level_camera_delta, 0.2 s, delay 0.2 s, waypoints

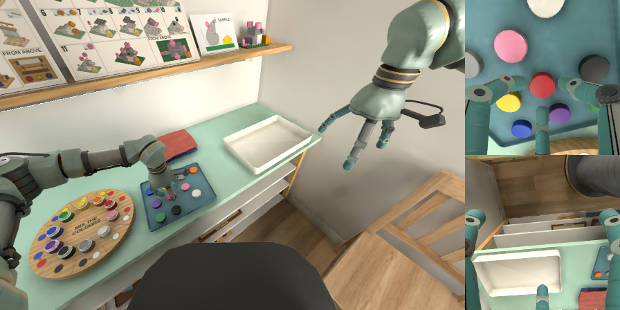R 301 267 318, 0 100 0, -100 0 -1, 142, tips 0 -82 147, 71 41 147, -71 41 147. L -255 567 366, 0 100 0, 62 0 -78, 45, tips 0 30 146, 26 -15 147, -26 -15 147. Base. Camera 1381, 0 69 72, 100 0 0

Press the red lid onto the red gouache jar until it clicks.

R500500500 L500518500500500500499t500500501i500500500m500500500 B500501500
